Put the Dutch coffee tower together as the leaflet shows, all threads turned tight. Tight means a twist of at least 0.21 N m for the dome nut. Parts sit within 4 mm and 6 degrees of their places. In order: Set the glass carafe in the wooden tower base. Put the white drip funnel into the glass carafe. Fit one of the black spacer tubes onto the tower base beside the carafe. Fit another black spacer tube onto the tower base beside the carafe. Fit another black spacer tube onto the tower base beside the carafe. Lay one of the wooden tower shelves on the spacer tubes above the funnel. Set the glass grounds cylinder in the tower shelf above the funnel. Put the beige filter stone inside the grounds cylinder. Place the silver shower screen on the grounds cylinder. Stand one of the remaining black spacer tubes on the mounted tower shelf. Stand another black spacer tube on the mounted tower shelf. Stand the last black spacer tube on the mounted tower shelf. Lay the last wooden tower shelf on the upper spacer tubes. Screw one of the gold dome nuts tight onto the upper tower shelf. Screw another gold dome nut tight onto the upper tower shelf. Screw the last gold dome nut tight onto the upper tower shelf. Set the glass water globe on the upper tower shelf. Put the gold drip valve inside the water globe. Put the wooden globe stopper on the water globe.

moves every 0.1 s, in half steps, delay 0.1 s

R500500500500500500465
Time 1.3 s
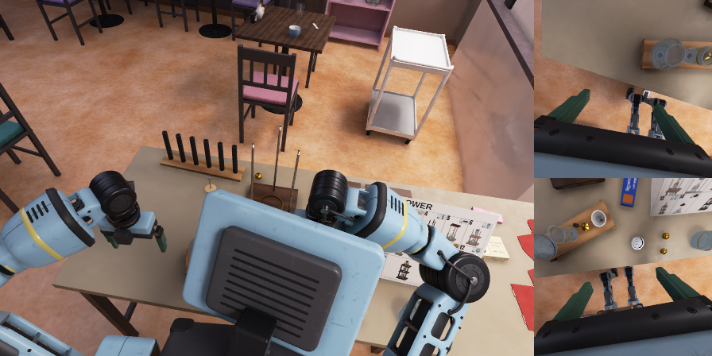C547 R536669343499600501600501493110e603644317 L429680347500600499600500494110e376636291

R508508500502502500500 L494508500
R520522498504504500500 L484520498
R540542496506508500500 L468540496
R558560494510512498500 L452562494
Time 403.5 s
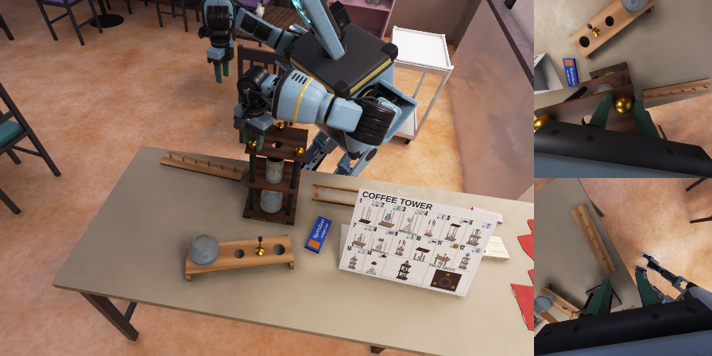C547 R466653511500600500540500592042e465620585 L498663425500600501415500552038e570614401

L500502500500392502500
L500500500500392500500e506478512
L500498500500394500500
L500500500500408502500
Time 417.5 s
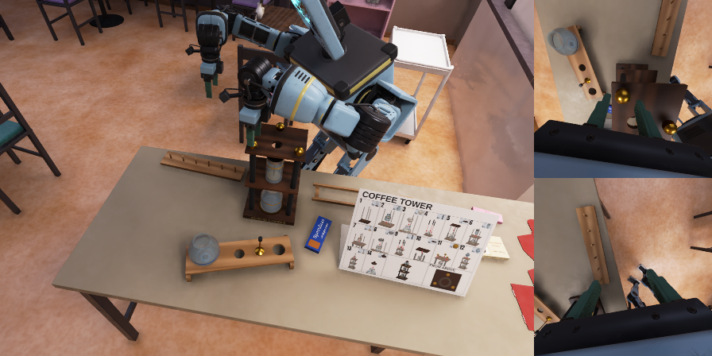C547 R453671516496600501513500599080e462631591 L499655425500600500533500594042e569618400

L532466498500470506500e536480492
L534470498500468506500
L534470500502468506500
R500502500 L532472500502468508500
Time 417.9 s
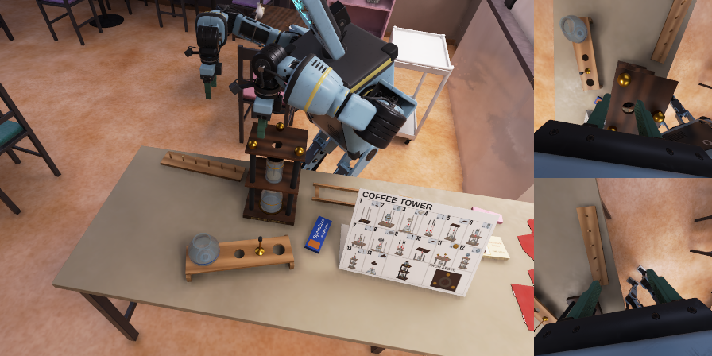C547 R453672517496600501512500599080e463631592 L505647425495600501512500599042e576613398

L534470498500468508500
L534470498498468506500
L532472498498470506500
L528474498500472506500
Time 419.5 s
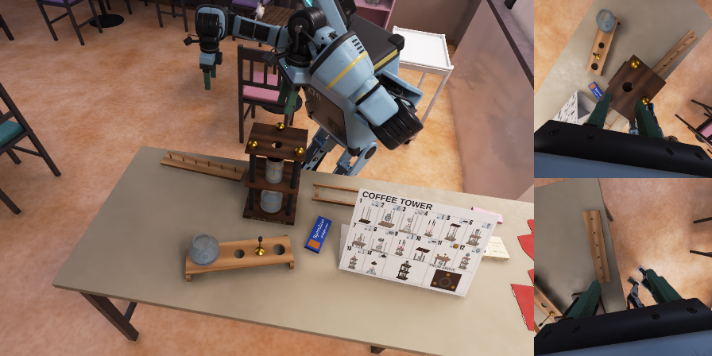C547 R453660517494600500512501599080e462633589 L518624425485599495471500596042e583611395

R500476498e510488490 L496476498500498498500e502472508
R498498498502500498500e508502492 L494496498502500496500e502484506
R498510500e502512494 L494510498
R498508500
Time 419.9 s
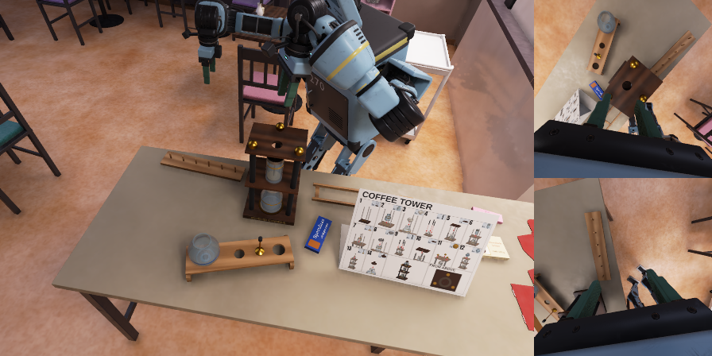C547 R453656517496600501512500599080e464630587 L518620425487599496471500596042e582606396

hold
hold
hold
B500499503
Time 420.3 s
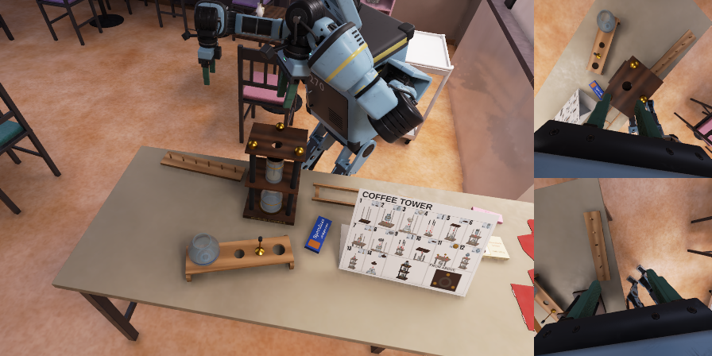C547 R453656517496600501512500599080e463632587 L517620425487599496471500596042e582606396

B502497509
L500498500 B504495518
B505492527
B507489534
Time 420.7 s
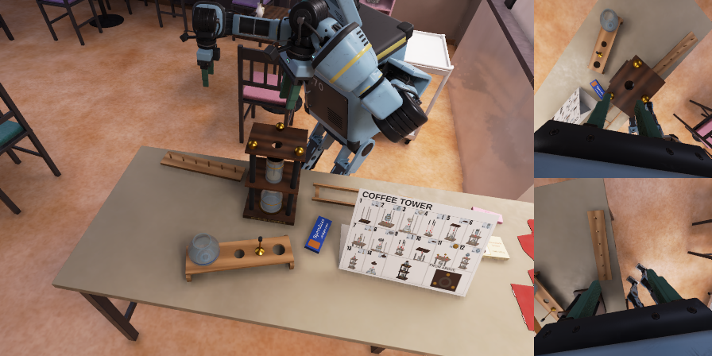C547 R452656512495600500508500600080e460632584 L520620423487599496467500594042e584606397

B509487542
B510485549
B511484556
B512482562
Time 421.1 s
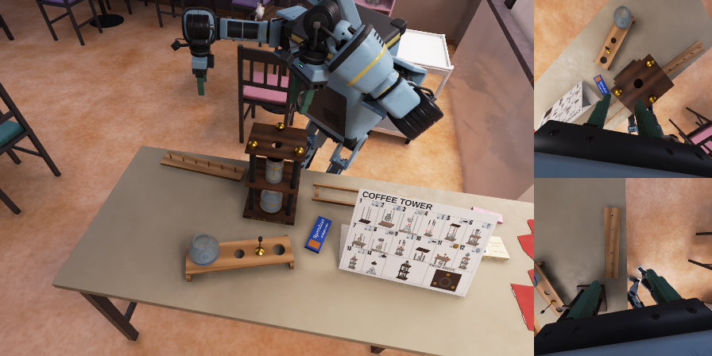C547 R448656497495600500494500600080e448632570 L528620418488599494455500589042e594606400

B514480567
B515479571
B516478575
B516477577
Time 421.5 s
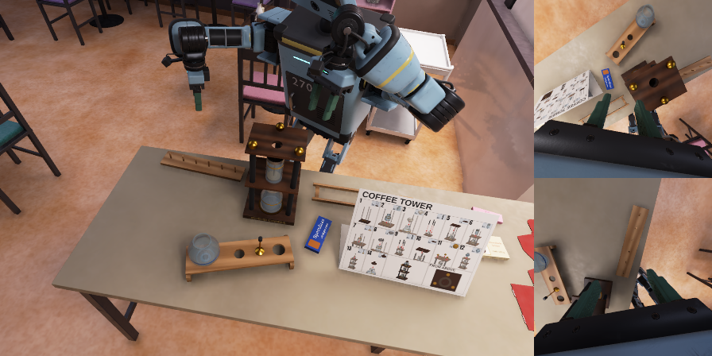C547 R447656472496600499473500596080e433632545 L542620411489599491437500577042e611606408

B516477579
B517477581
B517477581
B517477580
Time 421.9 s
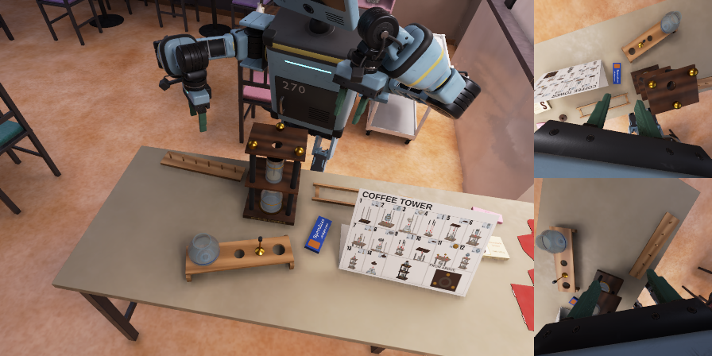C547 R454656444496600498450500587080e421632511 L560620408491599489420500560042e627606421

B516477577
B516478575
B515479571
B514480567
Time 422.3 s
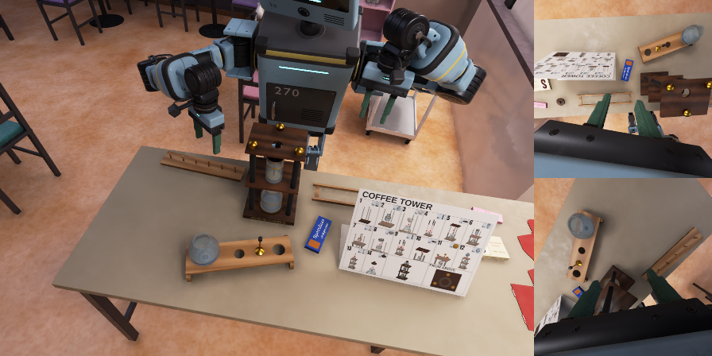C547 R465656418497600497431500573080e418632476 L577620409494599487408500539042e639606438

B512482562
B511484556
B510485549
B508487542
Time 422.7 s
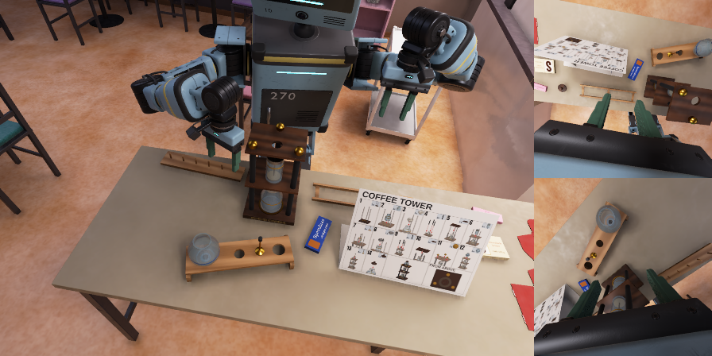C547 R479656401497600497419500559080e422632448 L590620413497599487402500521042e646606453

B507490535
B505492527
B504494519
B502497510
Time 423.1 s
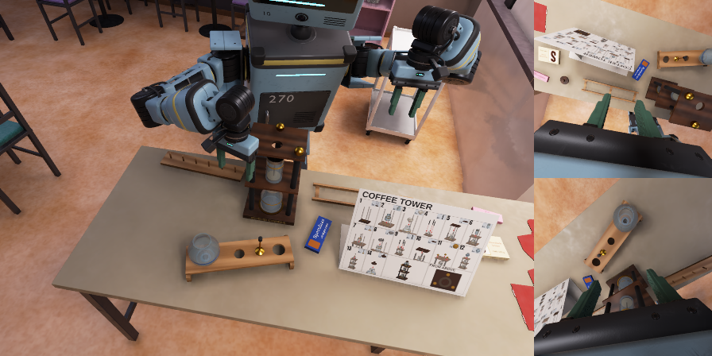C547 R487656393498600496414500550080e426632432 L597620416498599486401500511042e649606463

hold
hold
R494508496500496500500e492494506
R486522490498490500500e482490512
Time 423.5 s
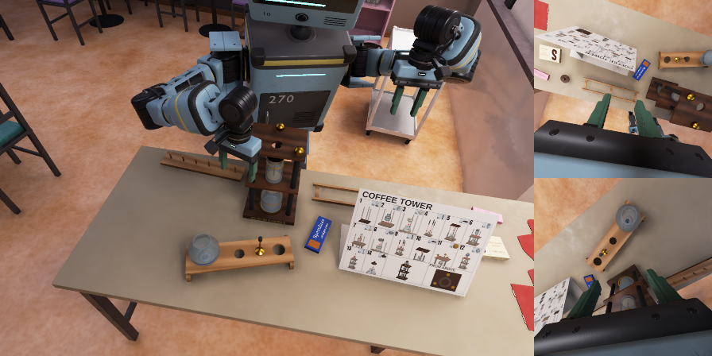C547 R488657392498600496413500549080e427632430 L598620416498599486401500510042e649606464

R474542480498482500500e472490518
R464558472498474502500e470504520
R458564468496470502500e470520520
R456570468494468500500
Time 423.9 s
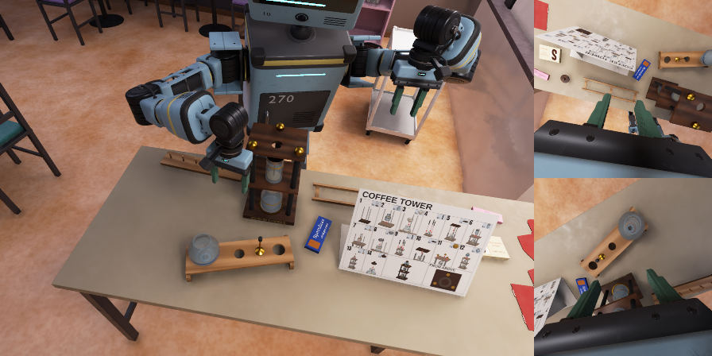C547 R481667387497600494406500535080e422631433 L598620416498599486401500510042e649606464

R454574466496468500500
R454570464496468500500
R454572466494468500500
R456570466494468500500
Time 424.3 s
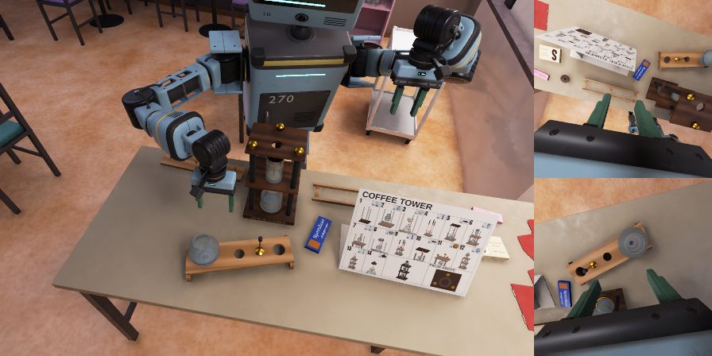C547 R471683379499600490401500511080e417637437 L598620416498599486401500510042e649606464

R458568468496468500500
R462562470496472500500
R472544478496480500500
R482528486496488500500
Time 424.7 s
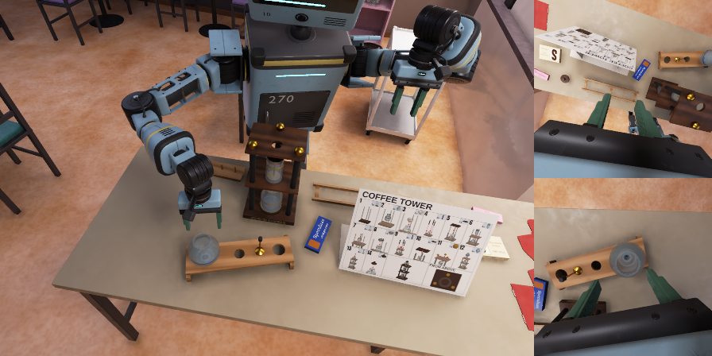C547 R462697373502599487401500488080e414643440 L598620416498599486401500510042e649606464

R492512494498494500500
hold
hold
R500500500
hold
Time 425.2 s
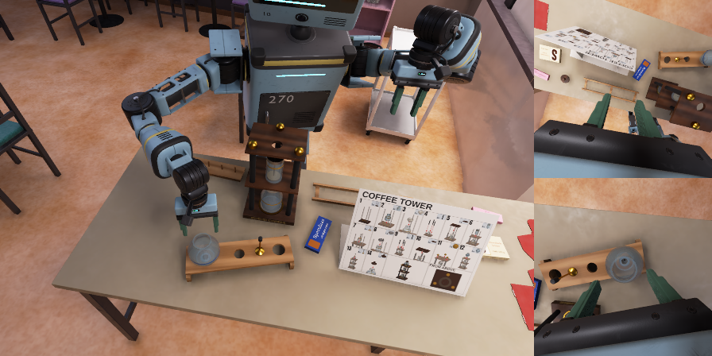C547 R461700371502599486401500484080e413644441 L598620416498599486401500510042e649606464

hold
R500508500
R500518498
R500534496
R500546494
